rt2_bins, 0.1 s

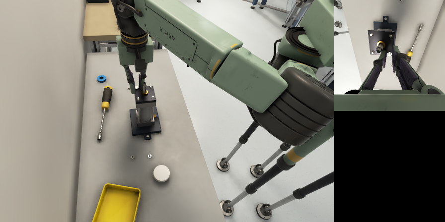R 678 90 165, 0 0 -100, 93 36 0, 14. Base. Camera 575 513 584, 1 -63 -78, -99 -11 8

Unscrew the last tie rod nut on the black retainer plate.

0 128 128 128 128 128 84 220 128 128 128
